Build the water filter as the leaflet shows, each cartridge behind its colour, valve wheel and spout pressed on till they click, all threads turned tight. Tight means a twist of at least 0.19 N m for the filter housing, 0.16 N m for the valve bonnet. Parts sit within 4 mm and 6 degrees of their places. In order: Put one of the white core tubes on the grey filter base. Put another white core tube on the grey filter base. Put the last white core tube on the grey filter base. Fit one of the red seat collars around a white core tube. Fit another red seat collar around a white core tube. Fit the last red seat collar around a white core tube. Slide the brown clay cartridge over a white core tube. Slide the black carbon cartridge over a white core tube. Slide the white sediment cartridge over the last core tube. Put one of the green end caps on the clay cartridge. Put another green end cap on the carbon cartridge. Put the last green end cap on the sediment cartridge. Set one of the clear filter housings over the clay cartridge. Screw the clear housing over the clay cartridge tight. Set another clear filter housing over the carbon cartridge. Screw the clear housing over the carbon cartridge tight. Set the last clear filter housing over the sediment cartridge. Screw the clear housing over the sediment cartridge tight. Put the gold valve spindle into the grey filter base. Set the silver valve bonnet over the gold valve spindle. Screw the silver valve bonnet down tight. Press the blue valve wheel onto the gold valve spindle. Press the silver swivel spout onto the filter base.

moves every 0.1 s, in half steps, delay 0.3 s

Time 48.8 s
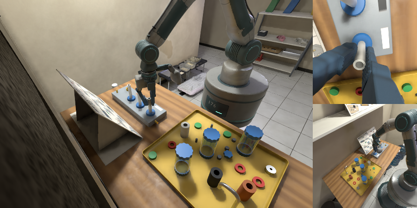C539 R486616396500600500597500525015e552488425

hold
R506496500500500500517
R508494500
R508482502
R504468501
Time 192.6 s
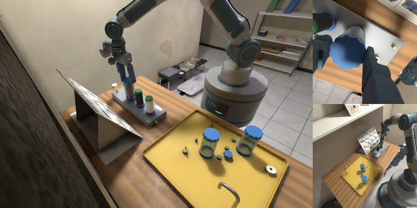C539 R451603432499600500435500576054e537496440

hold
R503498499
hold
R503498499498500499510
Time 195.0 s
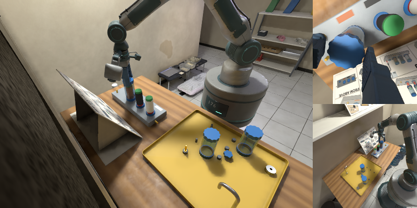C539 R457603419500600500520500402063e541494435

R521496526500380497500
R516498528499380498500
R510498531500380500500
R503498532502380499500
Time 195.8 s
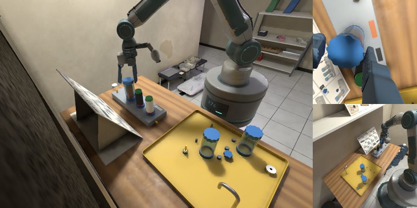C539 R462603429500600500593500537063e545490440

R480498514501402501500
R487496506500428500500
R494496502500460500500
R500498500
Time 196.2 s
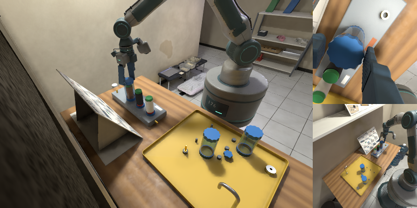C539 R458603434500600500537500593063e542493442

hold
hold
R501498496500502502482
R501498494
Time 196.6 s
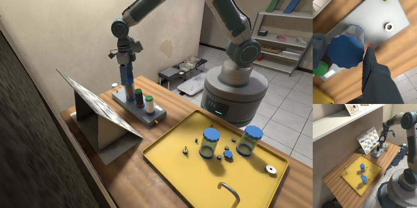C539 R457603434501600500520500598063e541493442

hold
R504496499500504500500
R508496498500524500500
R514496497500552500500
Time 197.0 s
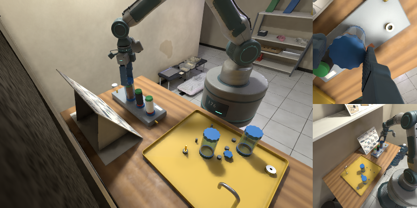C539 R457603433500600500521500598055e541493441

R520496490500584500500
R524496486500608500500
R522496479500618500500
R519496476500620500500
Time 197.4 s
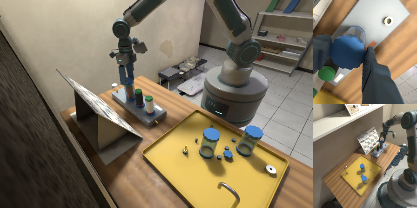C539 R459603432500600500553500585055e543492441

R513496473498620499500
R507496471498620499500
R500496472498620500500
R494496472498620500500
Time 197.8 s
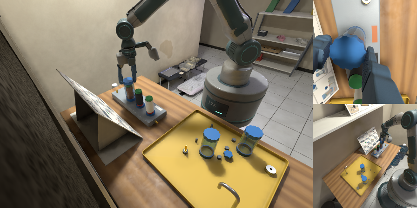C539 R462603428500600501599500514054e545491439

R488496474498620501500
R483496477497620502500
R480496483498620504500
R477496488499620504500
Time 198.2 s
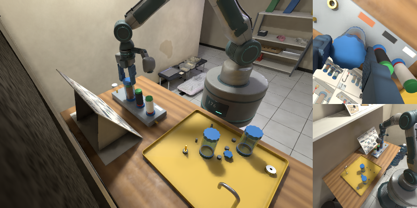C539 R461603422501600501574500433054e543492436

R474496495500620504500
R475496501501616504500
R482496505502588504500
R489496505501558504500
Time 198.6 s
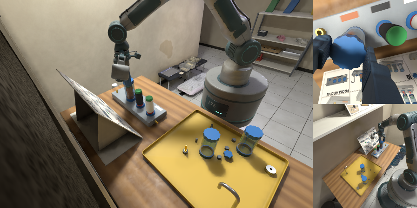C539 R455603420502600500496500400054e539496435

R493496505501542504500
R494496505501540502500
R494496506501540502500
R495496506501546502500
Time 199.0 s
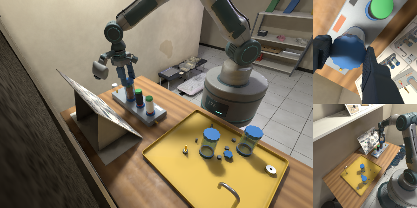C539 R452603420501600499448499414054e537497436

R492496512501572502500
R489496520503600500500
R492496524503616500500
R498496528502620501500
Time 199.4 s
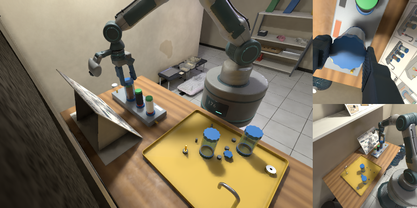C539 R450603422500600499420500440054e536498436

R504496528502620500500
R510496528502620500500
R516496525502620500500
R522496523502618499500
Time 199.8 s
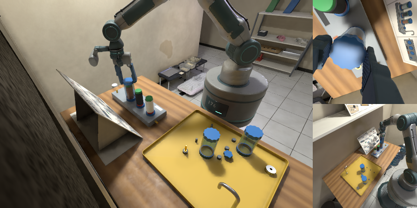C539 R449603428500600499402500521054e535498439

R522496516502598499500
R518496510501572498500
R511496504501538498500
hold
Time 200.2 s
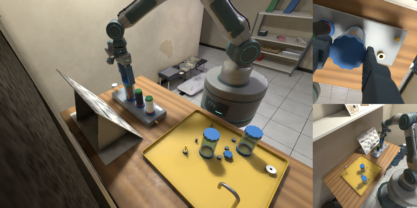C539 R452603432499600499449500586054e538496441

R504496500501502498500
hold
hold
R502496501501500498510
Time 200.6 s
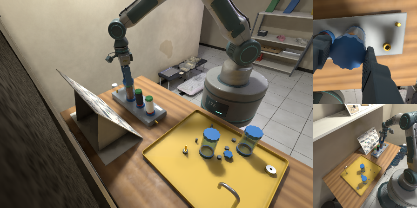C539 R453603433500600500465500593054e538495441

R502496501501496498508
R497496501500476500500
R490498498500452500500
R485498491500424500500
R481498482500402500500
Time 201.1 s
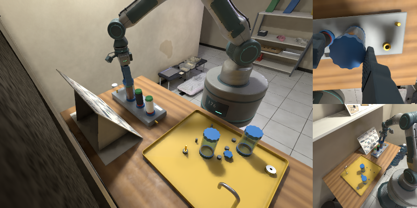C539 R453603433500600500462500593064e538496441

R486496476500392500500
R491496474498390501500
R497496472498390501500
R502498470500390500500
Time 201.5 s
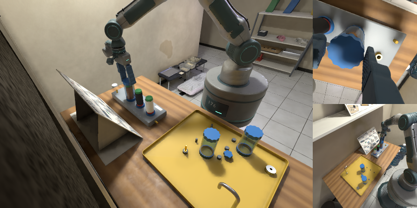C539 R449604430501600500417500556062e535499439

R507498469500390500500
R513496473498394500500
R515496480498412499500
R514496487499434502500
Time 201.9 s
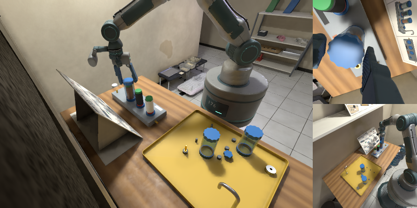C539 R448603425500600500402501479063e534499437

R509498495499464502500
hold
hold
hold
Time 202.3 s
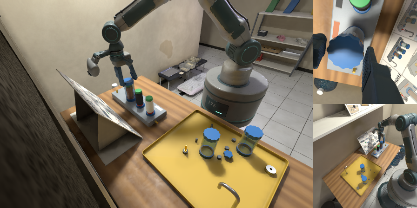C539 R450603421500600500430500429062e536498436

R506496500500500500482
R508496503
hold
R503498503500504500500
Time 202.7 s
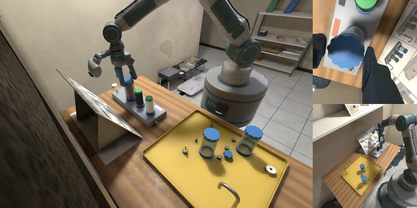C539 R450603421500600500431500428062e536498436

R498498504500522500500
R496498507500542500500
R495498511500552500500
R496498512500554500500
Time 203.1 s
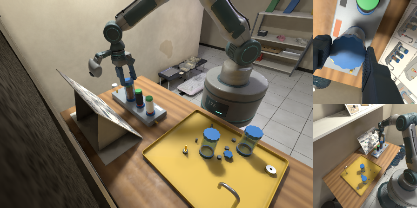C539 R451603421500600500430500429055e536498436

R497498512500554500500
R498498513500552500500
R499498513502552501500
R501498513502552501500
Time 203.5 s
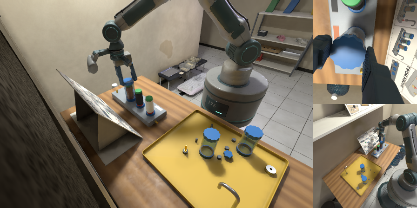C539 R449603423500600499408500460055e535499437

R502498513502554500500
R503498512502554500500
R504498514502552500500
R506498513502552500500
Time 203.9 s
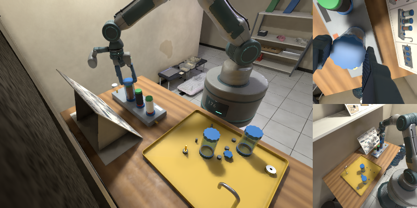C539 R449603426500600499400500497055e535499438

R507498513502552500500
R508498512502552499500
R509498511502552499500
R510498510502552499500
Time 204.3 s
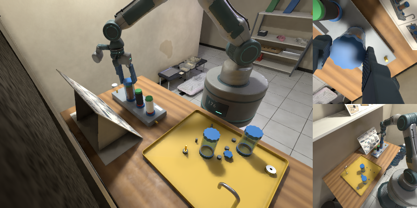C539 R449603429500600499407500536055e535498439

R511498509502554499500
R512498508502550499500
R509498506501532499500
R506498502
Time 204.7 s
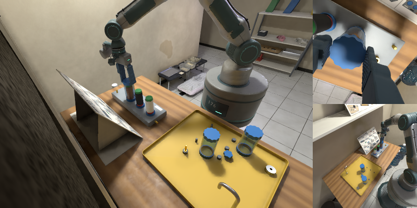C539 R450603431500600499427500568055e537497440

hold
hold
R506498502500514500500
R509498504500526500500
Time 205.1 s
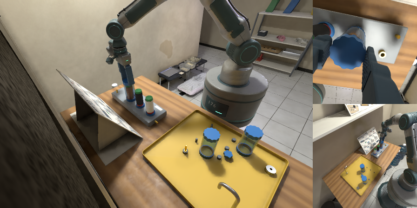C539 R451603432500600500441500580055e537497441

R508498503501522498500
hold
hold
R504498500500502500510
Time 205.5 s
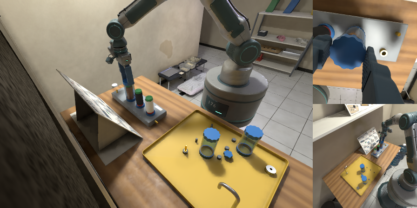C539 R452604432500600500449500586055e537496441

R504498500500502500508
hold
hold
hold
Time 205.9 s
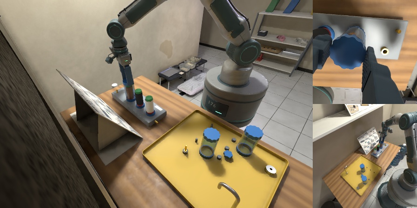C539 R452603432500600500451500587061e538496441

hold
R500496500500498500504
R498494503
R498480503
R503464502
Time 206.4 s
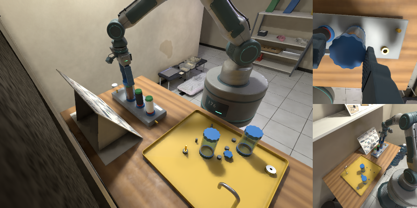C539 R452604432500600500451500587064e537496441

R510444494500496500500
R519432483500486500500
R538432462500468500500
R558440442500450500500
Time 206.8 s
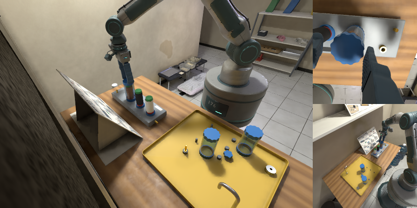C539 R452597433500600500450500586067e539495441

R572458426500438500500
R578472420500432500500
R582484418500430500500
R582488418499428498500
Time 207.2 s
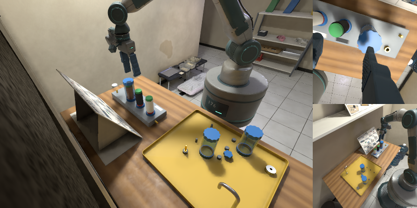C539 R462586422500600500425500566067e550487438

R582492417499428498500
R581494415499430498500
R581496417500430498500
R582496418500430498500
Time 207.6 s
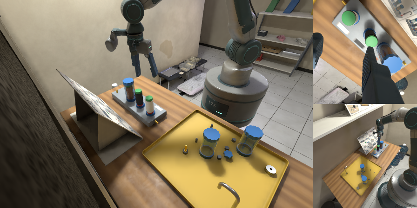C539 R478583405500600500402500520067e562481433

R581500417498428498500
R581502416498428500500
R580506417498430499500
R581506417498430499500
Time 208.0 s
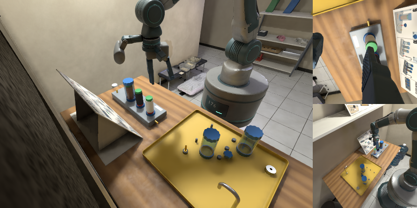C539 R495583387500600501405500469067e571478429

R579508416498430499500
R580510416500430497500
R579512418500430497500
R580514418498430497500
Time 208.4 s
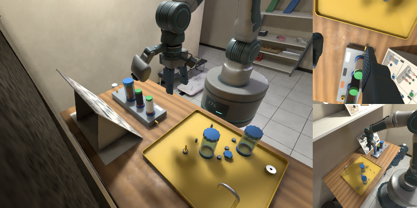C539 R511585370499600501433500426067e577477424

R580516419496430497500
R579520419497430499500
R577528420498432498500
R572538423500436498500
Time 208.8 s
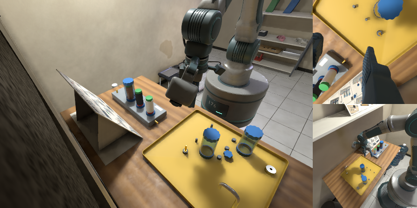C539 R528588352500600501478501403067e581478418

R558552438498448498500
R543560456498462498500
R522552477499478498500
R509536492
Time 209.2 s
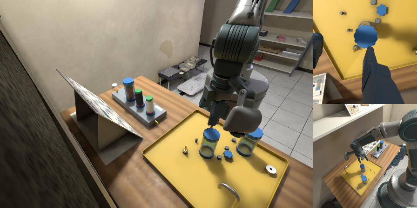C539 R543596337499600501523501403067e583481408

R502516501498498499500
R501504503
hold
hold
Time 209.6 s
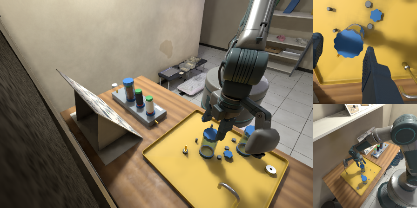C539 R546604334500600501533501406067e582484402

hold
hold
R498498506
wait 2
R499496502
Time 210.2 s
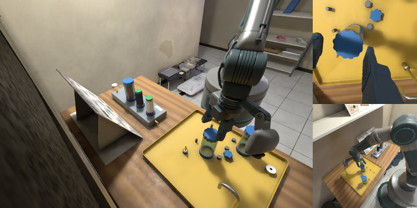C539 R546604334500600500533500406067e582484402

hold
R499500502
R501514504
R502528507
R502534507
R500530506
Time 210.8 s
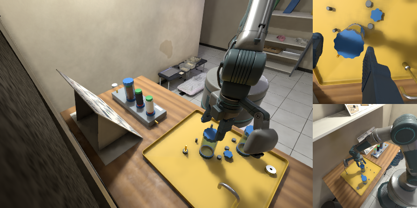C539 R545605334500600500533500406067e581484402

R501518504
hold
hold
hold
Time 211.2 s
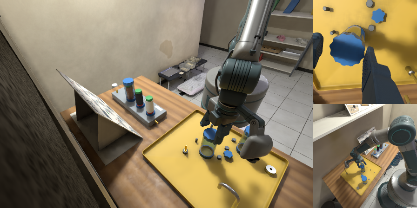C539 R545612335500600500533500406067e580486399

R499498504500500500460
R499498502500500500460
R501496503500500500460
R501496503498500499460
R501496504498500499490
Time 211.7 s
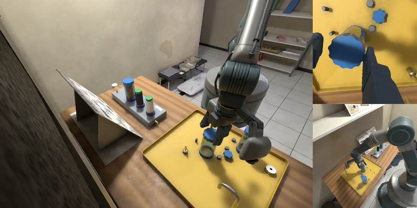C539 R545612335500600500533500406062e580486399

R499496504500500500490
R499490502499500502490
R499474504
R493452513500492500500
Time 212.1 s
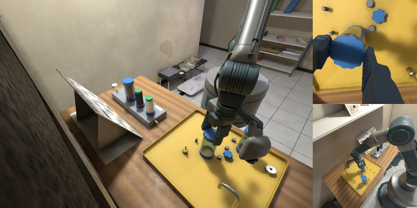C539 R545612335500600500533500406055e580486400

R479430529500480500500
R461422545500466500500
R449426563501454498500
R441436571503448499500
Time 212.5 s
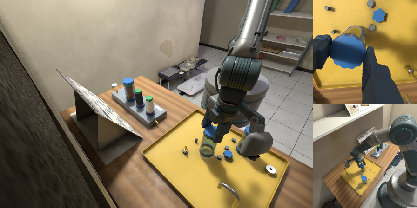C539 R544606336500600500537500407055e581483405

R435444575502444501500
R434450578502440501500
R435452579503440500500
R434452577503440500500
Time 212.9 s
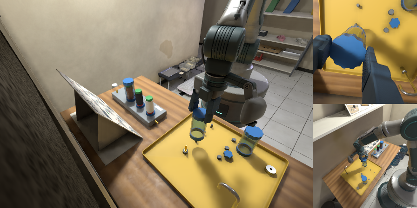C539 R533592348500600499565499424055e582478417

R433452577503440501500
R432452579503440501500
R433452578503440501500
R433454579502440501500
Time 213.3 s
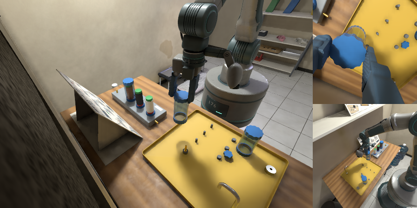C539 R519582364501600499591499460055e581476425

R432456580502440502500
R432462582502438502500
R431468583502438502500
R431474582502436502500
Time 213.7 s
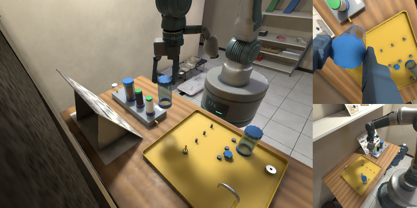C539 R505572380501600499600499502055e579475431

R427480582502436501500
R429488584502436501500
R428500583502436501500
R435514576503440502500
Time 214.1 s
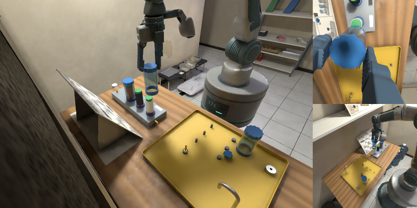C539 R491566397501600499588500547055e574476435

R449534560503454503500
R467544539501470502500
R485538517501484502500
R496526505
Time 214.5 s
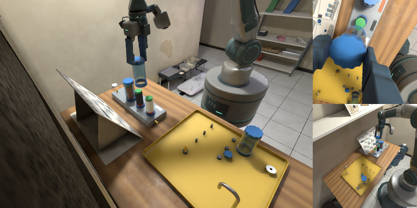C539 R476568413501600500560500580055e564479437

hold
hold
hold
hold
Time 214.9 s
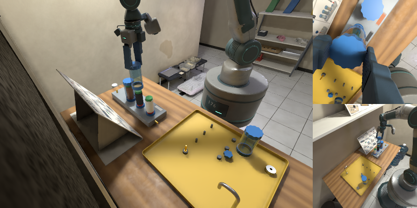C539 R473575417500600500551500586055e561481437

R504498500
R505498497
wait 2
R504496500
hold
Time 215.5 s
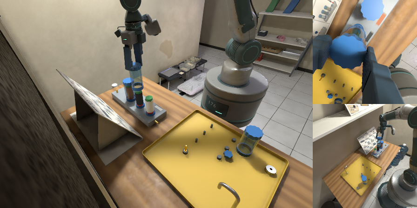C539 R473575417500600500551500586055e562481437

R504498500
R503512501498500501500
R502530499
R502556499
R503572498
R504578500
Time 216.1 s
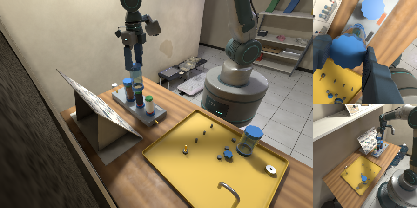C539 R473577417500600500551500586055e561481437

R504574500
R502558499
R502538499
R502520499
